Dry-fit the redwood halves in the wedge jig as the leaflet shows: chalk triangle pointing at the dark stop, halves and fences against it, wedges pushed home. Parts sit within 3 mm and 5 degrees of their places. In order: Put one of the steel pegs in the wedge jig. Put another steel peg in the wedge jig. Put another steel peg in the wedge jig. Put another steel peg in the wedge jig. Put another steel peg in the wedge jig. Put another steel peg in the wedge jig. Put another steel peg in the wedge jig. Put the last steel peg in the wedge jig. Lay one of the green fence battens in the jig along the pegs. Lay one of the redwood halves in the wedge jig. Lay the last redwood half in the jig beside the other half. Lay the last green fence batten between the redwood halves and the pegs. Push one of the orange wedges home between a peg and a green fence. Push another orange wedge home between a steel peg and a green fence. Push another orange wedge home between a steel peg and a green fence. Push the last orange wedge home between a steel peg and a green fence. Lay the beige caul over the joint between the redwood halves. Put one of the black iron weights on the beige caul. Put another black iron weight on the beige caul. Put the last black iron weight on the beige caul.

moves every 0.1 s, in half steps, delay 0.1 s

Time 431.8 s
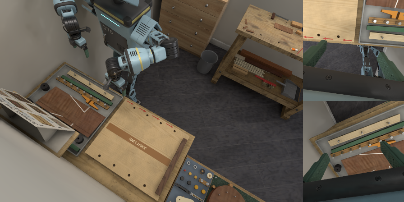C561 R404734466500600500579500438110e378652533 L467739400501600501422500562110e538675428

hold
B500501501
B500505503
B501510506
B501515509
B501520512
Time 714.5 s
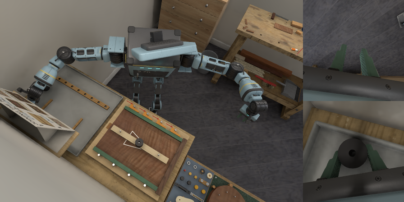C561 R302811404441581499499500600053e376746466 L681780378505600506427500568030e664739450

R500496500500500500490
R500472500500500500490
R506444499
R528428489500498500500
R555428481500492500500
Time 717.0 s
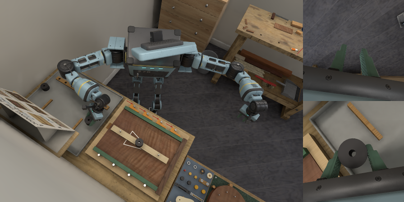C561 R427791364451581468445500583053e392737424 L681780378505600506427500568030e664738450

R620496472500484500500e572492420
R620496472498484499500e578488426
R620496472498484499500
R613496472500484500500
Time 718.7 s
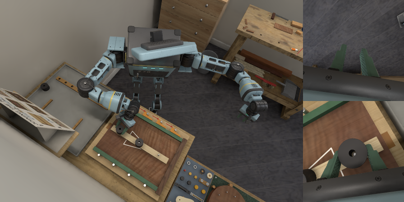C561 R472793353459581459429500570053e422738399 L681780378505600506427500568030e664738450

R502532501e501512498
R500522500e504506498
Re504500498
hold
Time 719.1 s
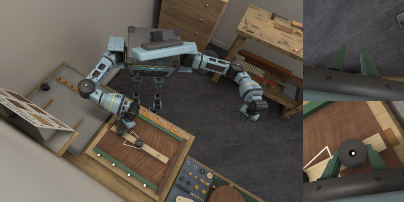C561 R472799353459581459429500570053e422740398 L681780378505600506427500568030e664739450

hold
R500500500500500500516
hold
hold
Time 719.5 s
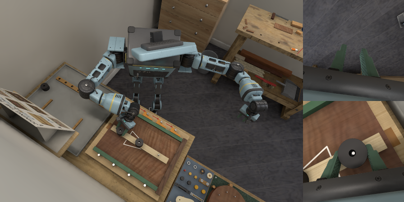C561 R472799353459581458429500571062e422740398 L681780378505600506427500568030e664739450

hold
R499494502
R499466502
R492438502500502500500
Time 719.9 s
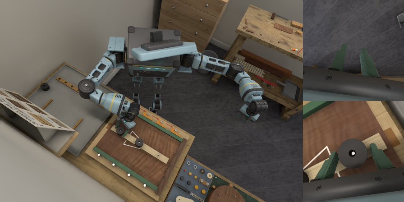C561 R472798353459581459429500570069e422738399 L681780378505600506427500568030e664739450

R450444511500508500500
R407468519500516500500
R380488525500520500500e413492558
R373498528500522500500e412496567
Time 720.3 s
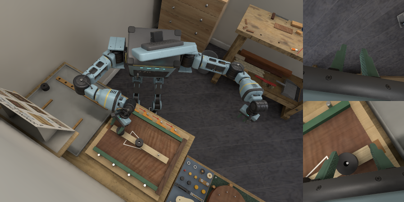C561 R458788356456581462435500576069e409734407 L681780378505600506427499568030e664739450

R373504528500522500500e419504572
R373506528500522500500
R372504530500522500500
R373506533502524501500
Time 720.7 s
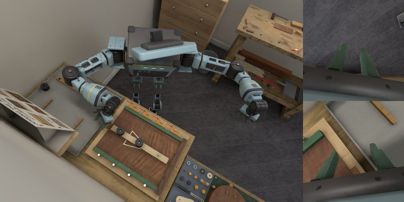C561 R430788362450581469449501586069e392736424 L681780378505600506427499568030e664738450

R375506536502524501500
R378506543499522502500
R381506550499522502500
R382506555500522500500
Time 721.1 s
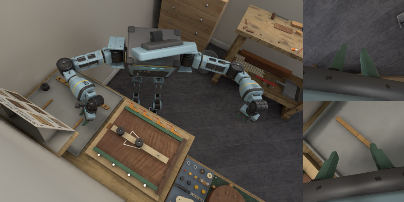C561 R402790371445581479464500593069e381740443 L681780378505600506427499568030e664738450

R385506562500522500500
R389508567500524500500
R393510572502524501500
R396510578501522503500
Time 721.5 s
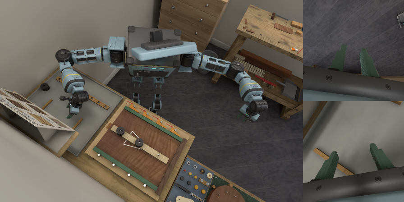C561 R377791385443581489481500598069e376743463 L681780378505600506427500568030e664738450

R401508584499522502500e496518592
R405510589500522500500e500522590 Le499506497
R406510592500522500500e506522584 Le498502499
R409510594500520500500e511516580
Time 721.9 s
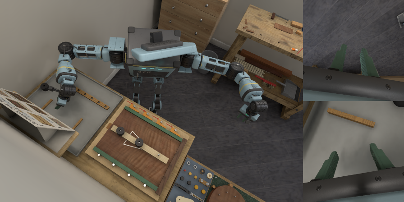C561 R355794403441581499498500600069e376747483 L681780378505600506427499568030e664739450

R412512593500520500500e514514575 Le498500499
R413512596501522503500e514510568
R413510596501522503500e515508559
R416510591500520500500e515506550
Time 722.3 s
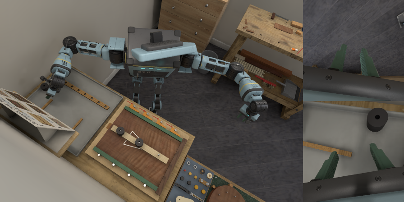C561 R335796425441581508514500599069e379750498 L681780378505600506427500568030e664739450

R427510577500516500500e512506536
R446508558500512500500e508506524
R472504532500508500500
R492500509
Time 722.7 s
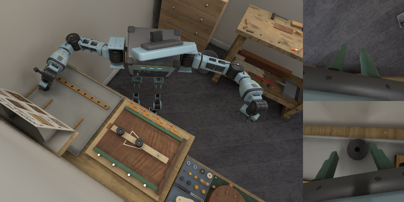C561 R321798440443581515525500597069e381751504 L681780378505600506427500568030e664738450

hold
hold
hold
hold
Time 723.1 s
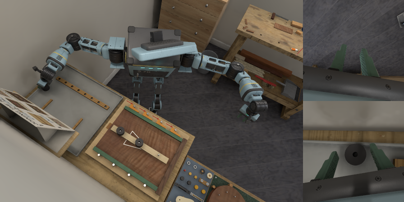C561 R321798440443581515526500597069e381751504 L681780378505600506427500568030e664738450

R500524500
R498548499
R497554501
R500548500e499508497 Le499500502
